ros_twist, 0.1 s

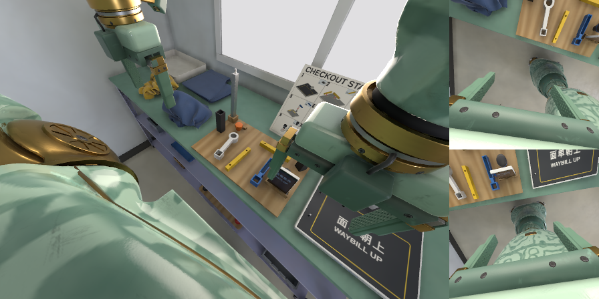R 285 -2 322, 0 1 -100, 0 -100 -1, 110. L 275 360 348, 0 1 -100, 0 -100 -1, 110. Base. Head 40 52. Camera 145 41 530, 47 40 -79, 64 -76 0

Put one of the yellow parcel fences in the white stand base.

right_twist: {linear: {x: 0.000, y: 0.004, z: -0.001}, angular: {x: 0.00, y: 0.00, z: 0.00}}
right_gripper: {position: 0.110}
left_twist: {linear: {x: 0.000, y: 0.000, z: 0.000}, angular: {x: 0.00, y: 0.00, z: 0.00}}
left_gripper: {position: 0.110}
cmd_vel: {linear: {x: 0.043, y: 0.184}, angular: {z: 0.23}}
head: {pan: 0.00, tilt: 0.00}
